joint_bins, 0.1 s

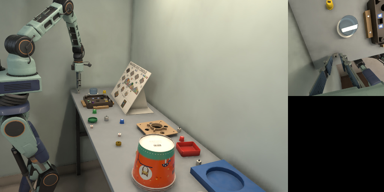R joints -22 47 17 102 -23 34 64, 440 283 58, 0 0 -100, -20 -98 0, 30. Torso joints 416. Base. Camera -146 -1307 543, 58 76 -31, 81 -59 7

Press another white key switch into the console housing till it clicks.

126 130 126 127 128 126 131 56 128 128 128 128
